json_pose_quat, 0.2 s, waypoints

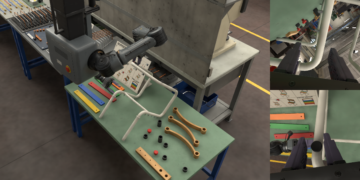R 466 -84 376, 4 17 -98, 9 -98 -17, 36. L 328 -12 136, 4 -98 -18, 67 -11 73, 56. Base. Camera -780 -1253 1593, 55 52 -66, 71 -71 3
{"right": {"position": [0.466, -0.084, 0.376], "rotation": [0.084, -0.995, -0.045, -0.023], "gripper": 0.036}, "left": {"position": [0.328, -0.012, 0.136], "rotation": [0.602, 0.712, 0.291, -0.216], "gripper": 0.056}, "base": [0.000, 0.000, 0.000]}

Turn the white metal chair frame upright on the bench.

{"right": {"position": [0.475, -0.091, 0.395], "rotation": [0.084, -0.995, -0.048, -0.021], "gripper": 0.056}, "left": {"position": [0.350, -0.021, 0.127], "rotation": [0.602, 0.712, 0.290, -0.216]}}
